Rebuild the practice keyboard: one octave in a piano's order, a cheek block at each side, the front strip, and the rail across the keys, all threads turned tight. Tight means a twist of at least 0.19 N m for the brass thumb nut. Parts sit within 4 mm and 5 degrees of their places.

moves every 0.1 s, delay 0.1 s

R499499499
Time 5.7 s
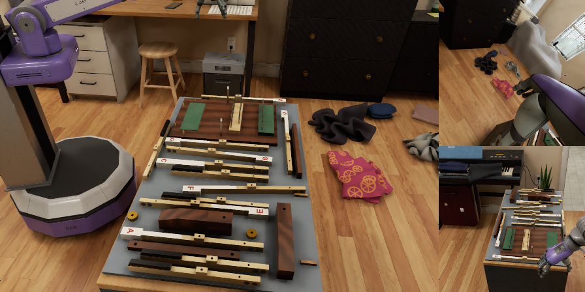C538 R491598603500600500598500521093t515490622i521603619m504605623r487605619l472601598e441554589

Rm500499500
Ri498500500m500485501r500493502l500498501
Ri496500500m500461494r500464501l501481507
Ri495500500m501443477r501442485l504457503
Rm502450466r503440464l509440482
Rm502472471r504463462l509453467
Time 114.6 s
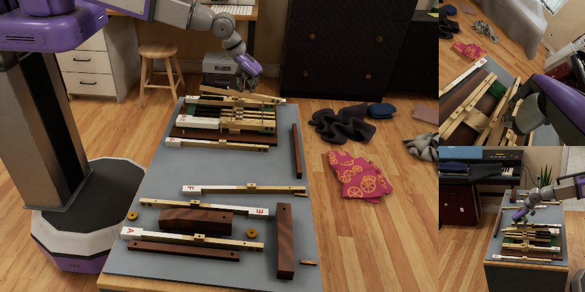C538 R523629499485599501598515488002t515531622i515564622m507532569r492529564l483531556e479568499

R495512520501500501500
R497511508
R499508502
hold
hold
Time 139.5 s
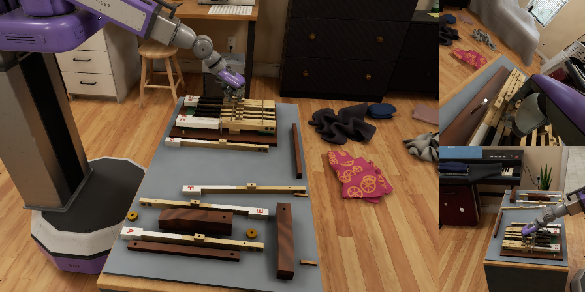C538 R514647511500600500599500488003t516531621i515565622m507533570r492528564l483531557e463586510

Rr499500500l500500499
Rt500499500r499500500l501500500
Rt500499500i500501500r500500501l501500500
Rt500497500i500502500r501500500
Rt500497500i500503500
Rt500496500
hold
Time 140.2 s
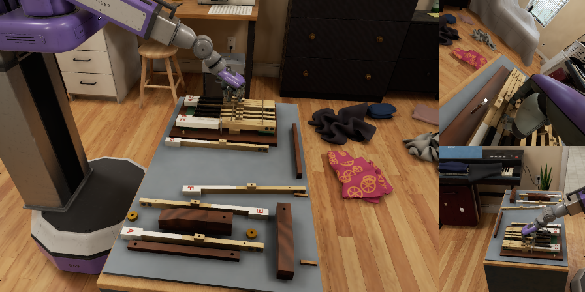C538 R514647510500600500599500488008t515528621i515568623m507533570r493528565l483531556e463586510

R500498500
R500495500t500498501
R499491499t500500501
R499484498t500501500
R500478495t500501500m500500503r499500503l500500503
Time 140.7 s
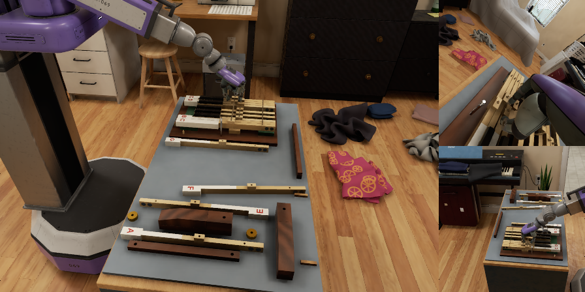C538 R514645510500600500599500488011t515525622i515569623m507533570r493528565l483531556e463584510

R499476485t500499500m499501510r499501506l500500505
R498479473t500499500m500501507r499500506l499501510
R496485459i500501500m499503510r499502508l500500506
R494492446m500502507l500500506
R491496438m500502507r500502505l500500505
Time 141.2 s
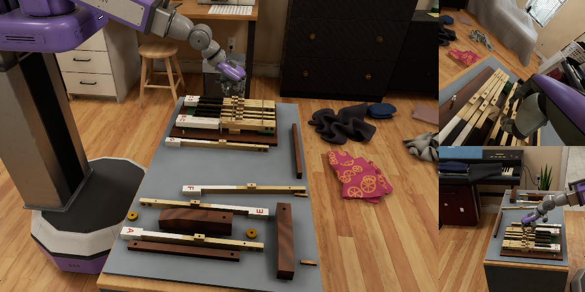C538 R513635497500600501599500488013t515525622i515570623m506534581r491530574l482531565e462576502

R487499435m500501504
R483501436m500501503
R481504441499500500500l500501502
R483509451
R486515464
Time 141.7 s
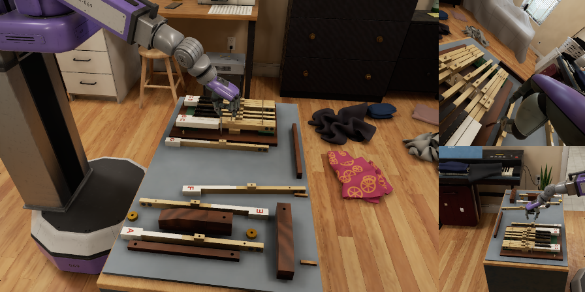C538 R505636465500600501599500488014t515525622i515571623m507536587r492531578l482531569e456576475

R491519478l500501501
R495521489
R498517496
R499512499
R499506500
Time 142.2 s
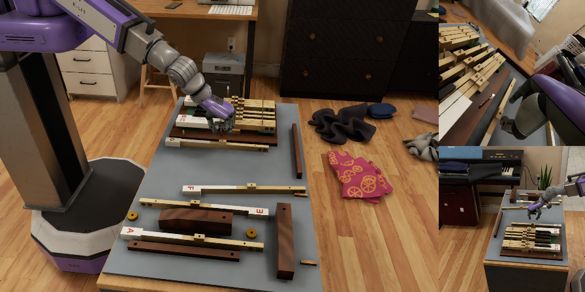C538 R502645457500600500599500488014t515525622i515571623m507536587r492531578l482532570e454584466

hold
hold
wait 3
R500499501
hold
hold
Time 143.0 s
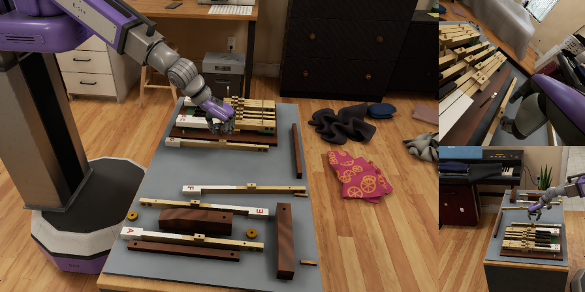C538 R502646457500600500599500488014t515525622i515571623m507536587r492531578l482532570e454585467

R500500500
hold
R500501500
R500506500
R500511500
R500512500
R499510500
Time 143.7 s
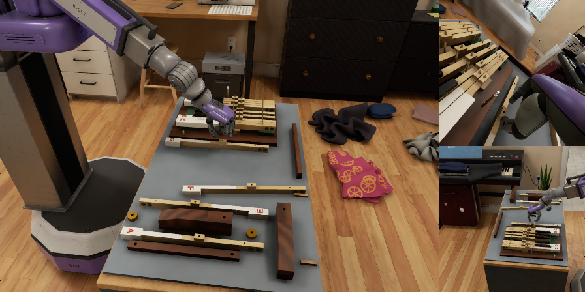C538 R502650457500600500599500488014t515525622i515571623m507536587r492531578l482532570e454587467

R499509500
R500508500
R500507500
R500505500
hold
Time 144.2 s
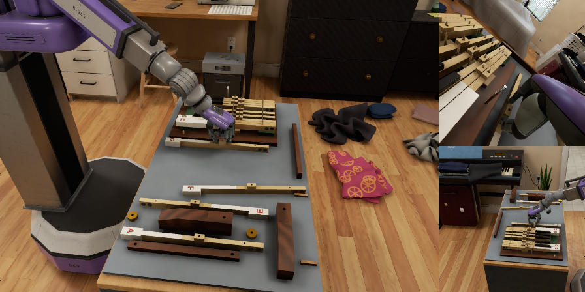C538 R502654457500600500599500488014t515525622i515571623m507536587r492531578l482532570e455591467

hold
Rt500501500i500502500
Rt500504500i500499500
Ri500495500
Ri500492500
R500501500t500504500i500496500
Ri500502500
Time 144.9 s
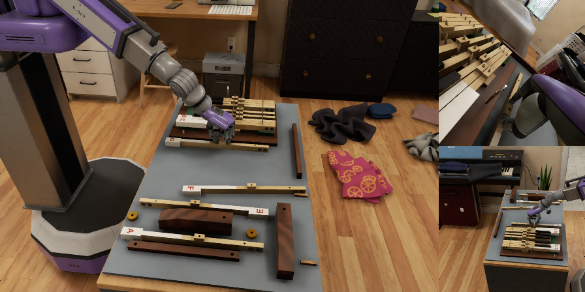C538 R502654457500600500599500488009t515527622i515566623m507536587r492531578l482532570e455592467

Rt500503500
Rt500503500
Rt499500500i500497500
Rt500507498i501489498m500500498r500500498l501500499
Rt501515495i502481496m500498496r500499496l501499496
Rt502520493i503478494m500498496l502499496
Rm500498496r500499496l502499496
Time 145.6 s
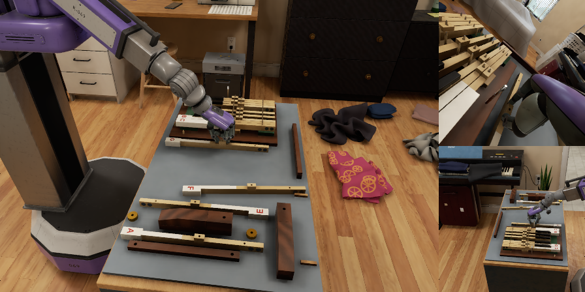C538 R502654457500600500599500488004t515531621i515565623m507535584r492531576l482532568e455592467

Rt502520493i504479494m500498496r500499496l502500496
Rm500498496r500499496l501499496
Ri503479494m500499496r500499496l501499496
Rm500499496r500499496l500499496
R499500500m500499496r500499496
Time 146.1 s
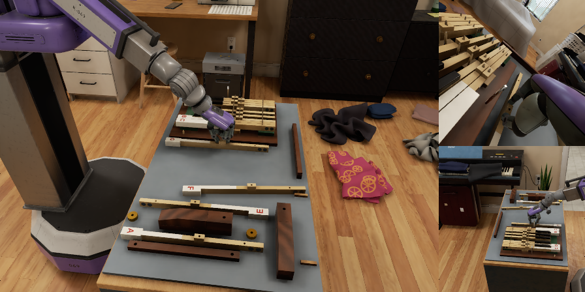C538 R502654457500600500599500488002t516531621i516564623m507532578r492529570l484530561e455592467

R499496500m500499496r500499496
R500490500m500499496r500500496l500501499
R500481500
R499474500m500500497r500500497l500501499
R499466500
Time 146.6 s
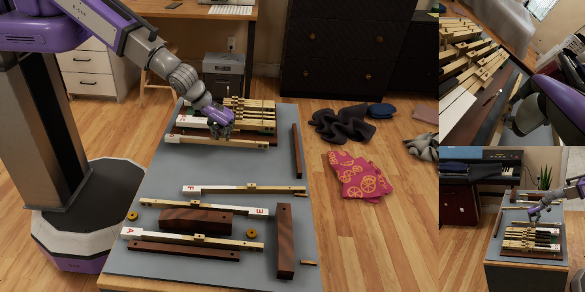C538 R502649457500600500599500488002t515531621i515564622m507531573r492529566l483531558e455589467

R500463501m500501498r500500497
R502463504
R505467510500500501500
R509474523500500502500
R514483535501500503500
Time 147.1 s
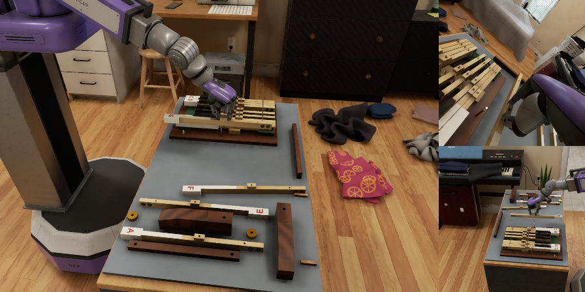C538 R504631460499600500599501488002t515531621i515564622m507532570r492528564l483531557e454573469

R517491548501500505500
R518497555501500505500
R516503555501500505500
R512507546501500504500
R507510532
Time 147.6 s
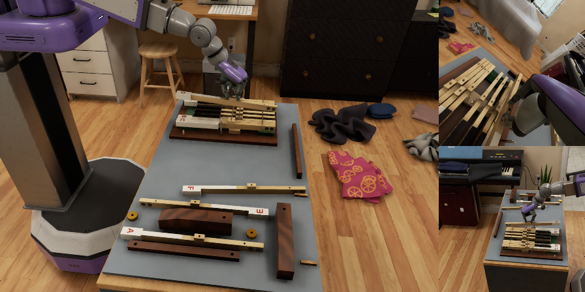C538 R512629486490600501599510488002t515531621i515564622m507532570r492528564l483531557e464569488

R503513519501499501500
R501512509
R500508503
R499504500500500500500
hold
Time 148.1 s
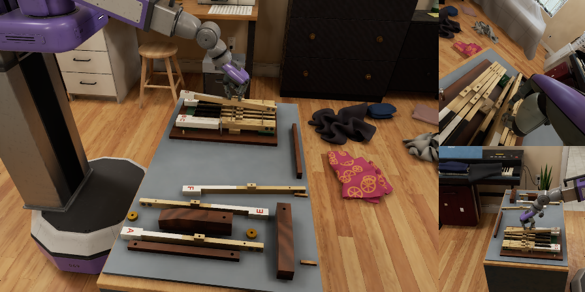C538 R513635494488599501599512489002t515531621i515564622m507532570r492528564l483531557e468573496

hold
hold
R499499499501500500500
R499500499502501499500
R499502499503501499500
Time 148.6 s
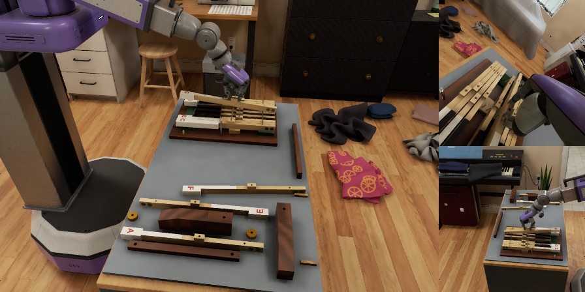C538 R513635493488599502599512488002t515531621i515564622m507532570r492528564l483531557e468573496

R499504499
R499504499
R499504499500500499500
R498504499499500498500
R497504500499500496500
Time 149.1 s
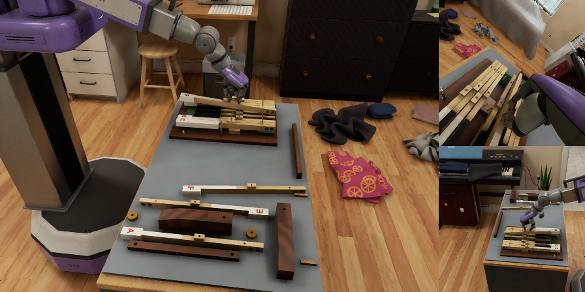C538 R513638493490599504599511488002t515531621i515564622m507532570r492528564l483531557e467575495

R497504500499500495500
R497505500499500494500
R498505500500500495500
R497505500500500495500
R498505499500500496500
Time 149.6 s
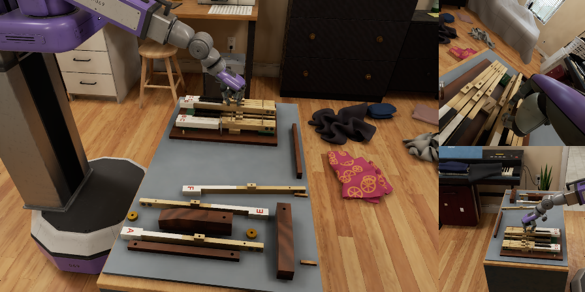C538 R512641493498600503599502488002t515531621i515564622m507532570r492528564l483531557e463579495

R499504499
R500505500
R499505500
R499505500
R500504499
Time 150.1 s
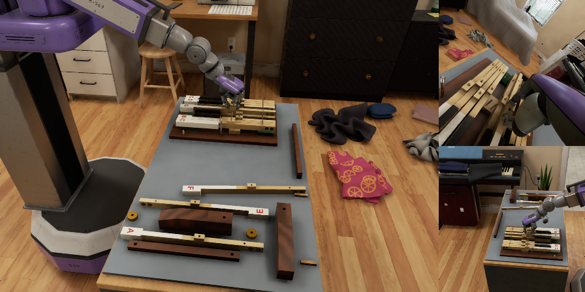C538 R512644493501600503599500488002t515531621i515564622m507532570r492528564l483531557e461582496

R500504500
R500504500
R499505500
R499505499
R500504499
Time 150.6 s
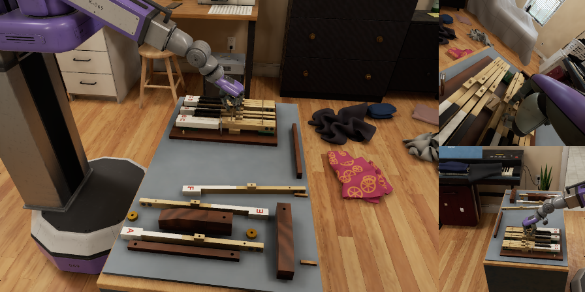C538 R512646493501600503599499488002t515531621i515564622m507532570r492528564l483531557e461585496

hold
hold
hold
Rt501511497i501489498r500500499
Rt500499500i500499500r500500499
Ri500501500r499500500
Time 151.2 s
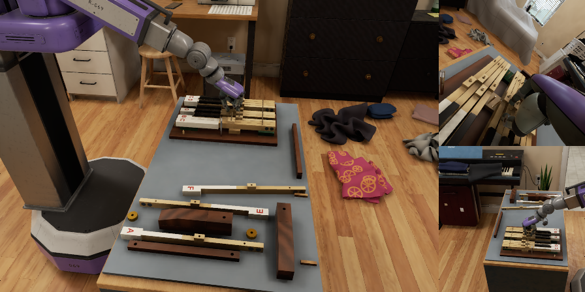C538 R512647493501600503599500488003t515530622i515564622m507532570r492528564l483531557e462586495

Rr499500500
Rt500500499i500501500r500500499
Ri500501500r501500500
Rt500496500i500505500
Rt500496500
Rt500497500i499505500
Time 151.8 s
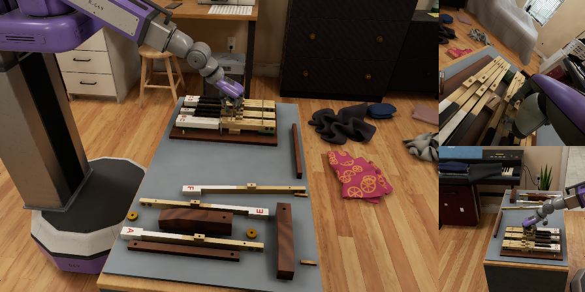C538 R512647493501600503599499488009t515526621i515568623m507532570r493528565l483531557e462586495

Rt500499500r499500499
hold
Ri501500500
Ri500499500
R499499500
R499495500i500498500
R499489500i500499500
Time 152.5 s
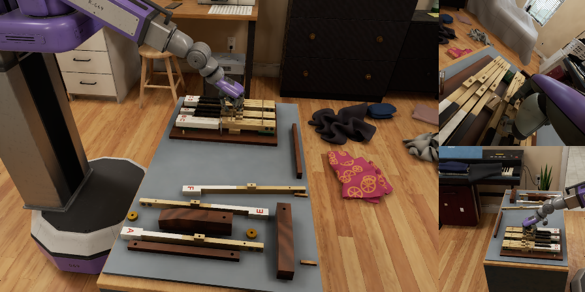C538 R512647493501600503599499488012t515525621i515571623m507532570r492528564l483531557e461586495

R499480499
R500471499m500501507r500500503l500500505
R500464499r499502509
R499461500m500500508l500501509
R499468500m499502508r500501504l500501506
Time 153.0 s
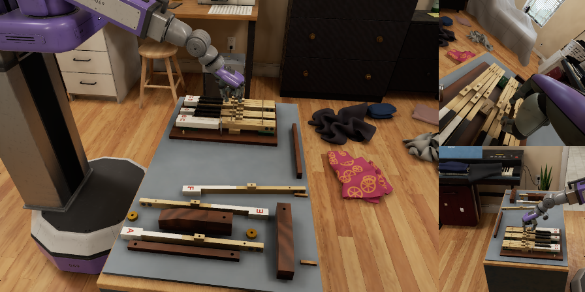C538 R512635493501600503599499488012t515525621i515570623m507533575r492529568l482531560e461576496

R499484500m499502507r500501504l500501505
R500496499m500503506r500501503
Rm500501503r500501503l500501502
Rm500501503r500501502l500501502
Rm500501502l500501502
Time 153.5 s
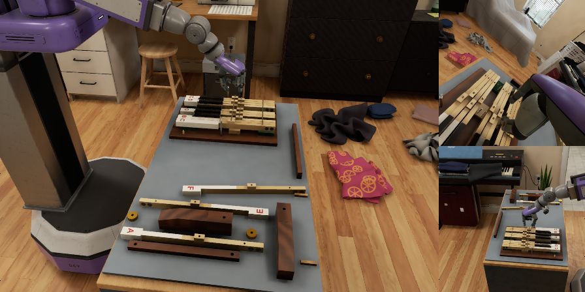C538 R512627493501600503599500488013t515525621i515570623m506535585r492531577l482532568e460569496

Rl500500503 B500499500
Rl500500501 B500493500
Rl500500501 B500481500
Rl500500501 B500467500
B500455500
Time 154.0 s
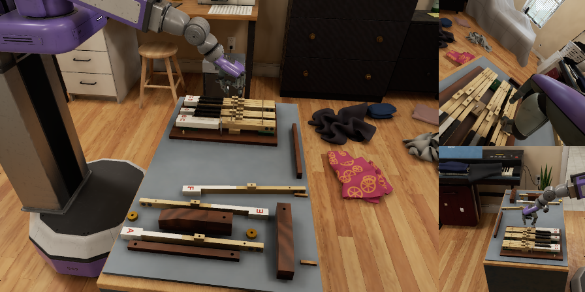C538 R511627488501600502599499488014t515525621i515570623m507536587r492532578l482532570e460569492

B500447500
B500441499
B500438499
B499440500
B499445500
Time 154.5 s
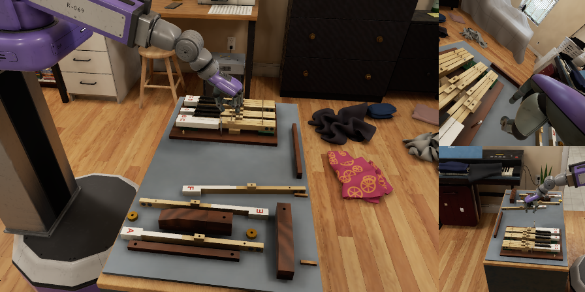C538 R508627457501600503599499488014t515525621i515570623m507536587r492532578l482532570e456569463

B500451500
B500462500
B500475500
B500488500
hold
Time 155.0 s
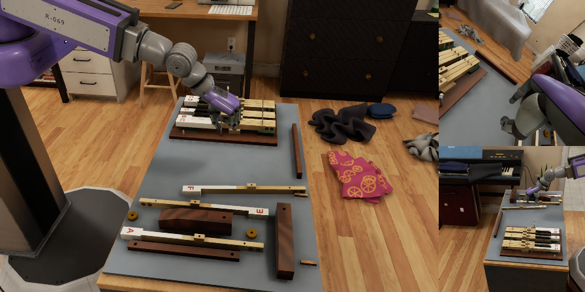C538 R505627436501600503599499488014t515525621i515570623m507536587r492532578l482532570e453569440

hold
hold
hold
R500500492
R500501483
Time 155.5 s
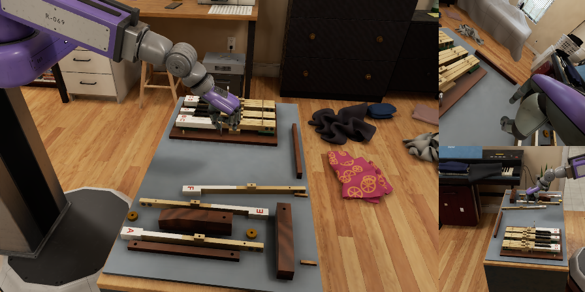C538 R505627436501600503599499488014t515525621i515570623m507536587r492532578l482532570e453569439

R499502470
R499504457
R497505446499500500500
R494505438
R490505434
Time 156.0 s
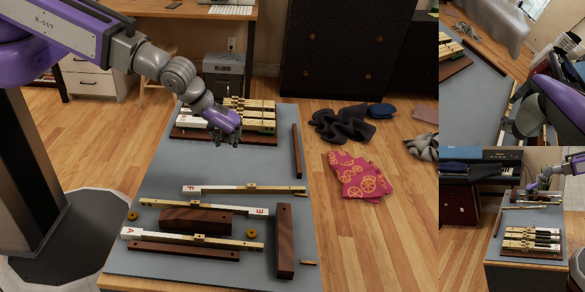C538 R504629416501600502599499488014t515525621i515570623m507536587r492532578l482532570e453571425

R487506434
R484506436498500501500
R481506437
R478507439
R476508444499501500500
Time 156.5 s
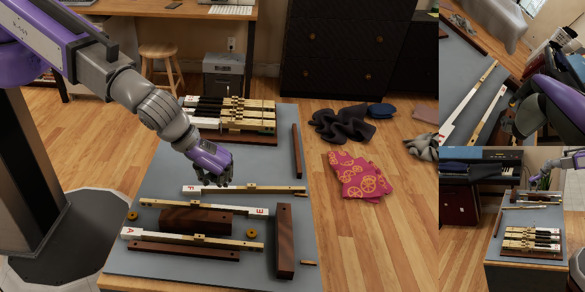C538 R496633382500600501599500488014t515525621i515570623m507536587r492532578l482532570e450574397

R479513455
R484518466
R490522480
R494522491
R498517497
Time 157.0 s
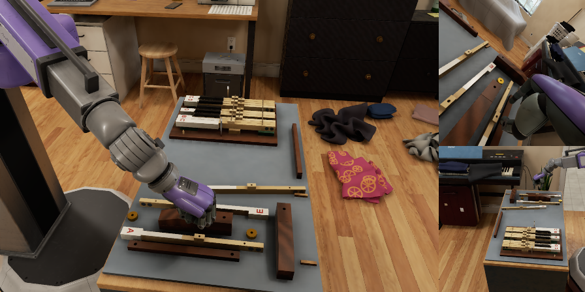C538 R488642363501600501599500488014t515525621i515570623m507536587r492532578l482532570e443581379

R499511499
R500505501
R500502501
hold
hold
R499505503499500500500
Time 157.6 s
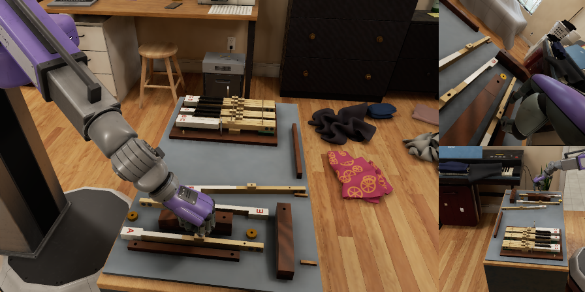C538 R488646363500600501599500487014t515525621i515570623m507536587r492532578l482532570e443586378

R499511505
R499512504500499500500
R499510501
R499509500
R500509500
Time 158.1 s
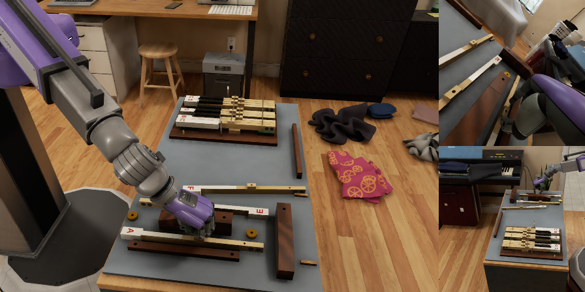C538 R487651364500600500599500488014t515525621i515570623m507536587r492532578l482532570e443590379

R500507500
R500504500
R500502500
hold
Rt500500501
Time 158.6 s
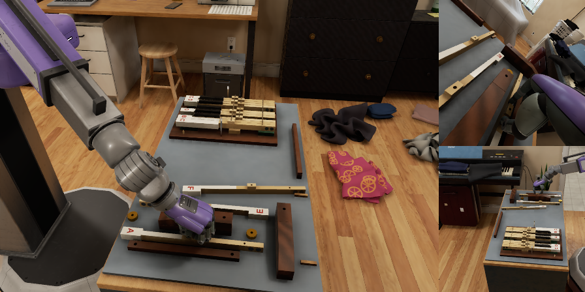C538 R488654364500600500599500488014t515525621i515570623m507536587r492532578l482532570e443593379

hold
Rt500500501i500498500
R499500500t500504500i501495500
Rt500505500i501494500
Rt500505500i500499500
Rt500505500
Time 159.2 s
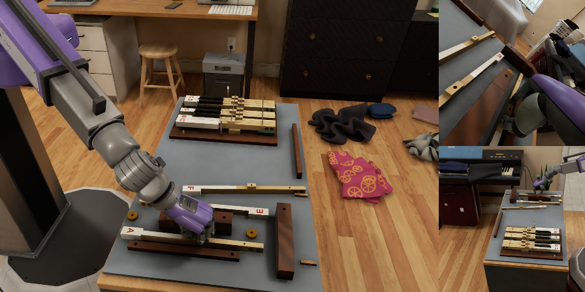C538 R487654364500600500599500488009t515528622i515567623m507536587r492532578l482532570e443593379

Rt500504499i500495499
Rt501510496i502486497m500499497r500499497l501500498
Rt502517493i504478495m500498496r500499496l502499496
Rt502519492i503478494m500498496r500499496
Rm500498496r500499496l502499496
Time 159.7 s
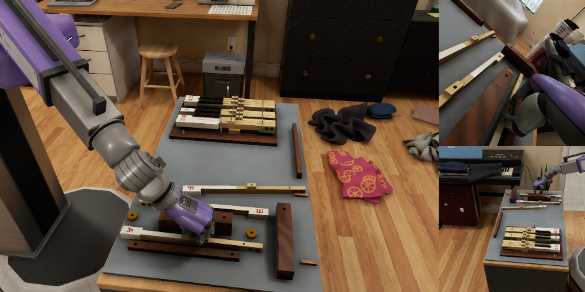C538 R487654364500600500599500488004t516531621i516565623m507535584r492531575l483532567e443593379

Rm500498496r500499496l501499496
Ri503480495m500499496r500499496l501499496
Rt502519493m500499496r500499496l501499496
R500499500m500499496r500499496l501500497
R500495500i503482495m500499496r500499496l501500497
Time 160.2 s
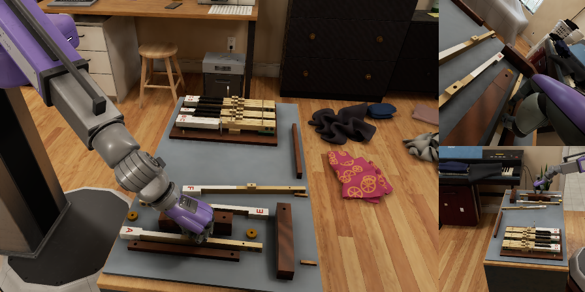C538 R487654364500600500599500488003t515530621i516563622m507533578r492529570l484530561e443593379

R500490500t502519493i503483495m500499496r500499496
R500482500t502518494i503484496m500499496r500499496l500501498
R500474500i502485496m500500497r500500496
R499467501t502517494m500500497l500501499
R500463501i501486496m500501498
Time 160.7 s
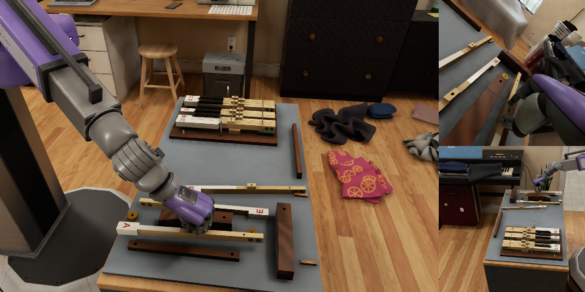C538 R488646364500600500599500488003t515529622i516563622m507532572r492528565l483531557e443587379

R502464504t502516495i502487497m500501498r499500498
R506468508t502518493i502486496
R513475517500500501500t502520492i503482495
R520481527i503481495
R527490540500500501500t502519493
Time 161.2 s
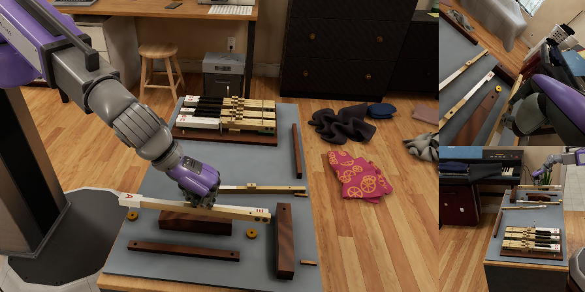C538 R491630369499600500599501488002t516531621i516564623m507533570r492528564l483531556e444572383

R531495549500500501500i503479494
R531498554500500501500
R529499558501500501500
R526500559501500501500
R523499560501500502500
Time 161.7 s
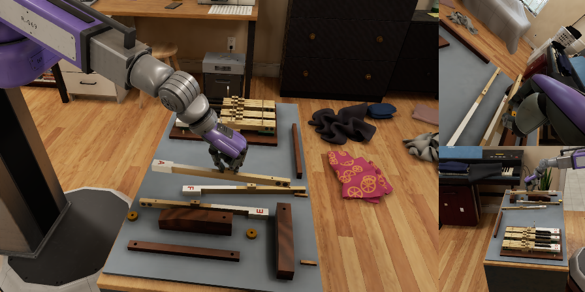C538 R507628396496600500599504488002t515531621i515564622m507533570r492528564l483531556e458570404

R520499561
R517499561501499501500
R514500563501499501500
R511499563
R507499564501500501500
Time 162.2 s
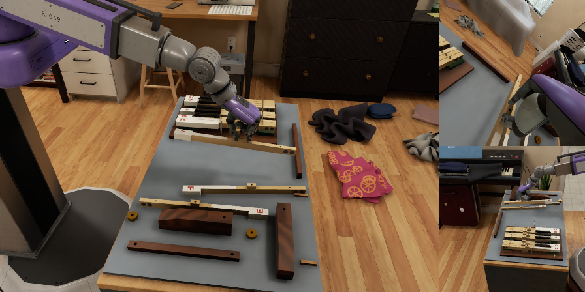C538 R516628428493600500599507489002t515531621i515564622m507533570r492528564l483531556e468569430

R503499564501500502500
R500499564
R498499564501499502500
R494500563
R491500561501500501500
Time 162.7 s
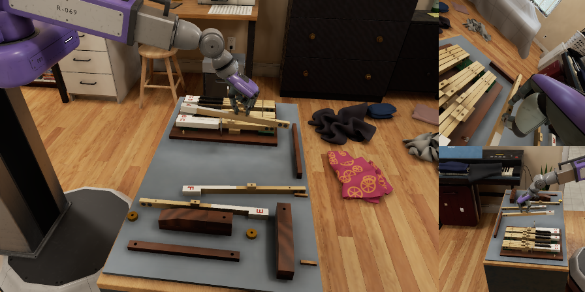C538 R517628462490599500599510489002t515531621i515564622m507533570r492528564l483531556e470568458

R490503554501500501500
R491507544
R493511530501500501500
R495512517501500501500
R497510507
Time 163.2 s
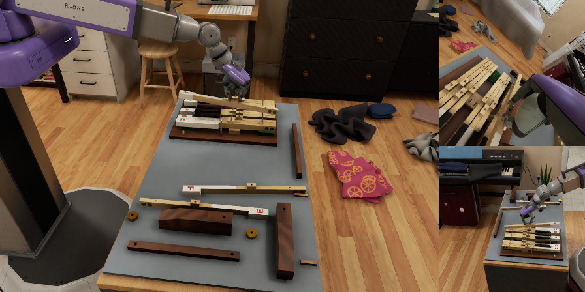C538 R513632486488599501599512489002t515531621i515564622m507533570r492528564l483531556e468571479

R499507502
R500504499
hold
hold
R499498499
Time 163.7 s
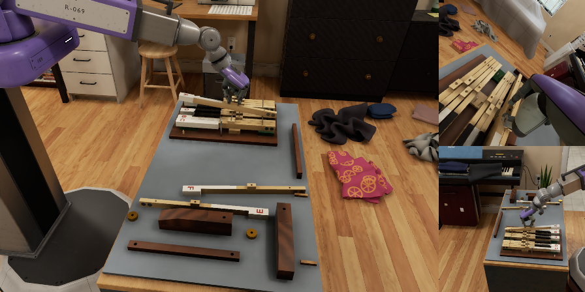C538 R513635487488599501599512489002t515531621i515564622m507533570r492528564l483531556e468574480

hold
hold
hold
R499498498
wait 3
R499500499500500499500
R498500499501500498500
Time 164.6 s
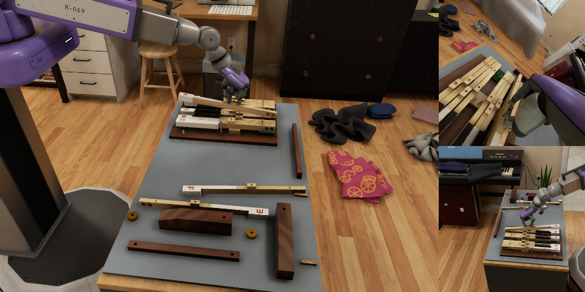C538 R513635487488599501599512489002t515531621i515564622m507533570r492528564l483531556e467574480

R498501499502500497500
R499503499
R499505499
R499505499
R498505499500500499500
